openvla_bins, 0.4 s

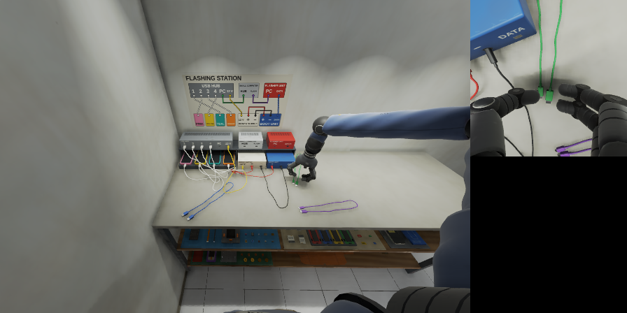R 386 125 954, -5 75 66, 92 30 -26, 29, tips 0 -26 159, 15 25 160, -15 25 160. Base. Camera 754, 0 -76 -65

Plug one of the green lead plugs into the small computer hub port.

125 153 131 129 133 137 37 128 130 127 128 125 127 128 126 127 128 128 128
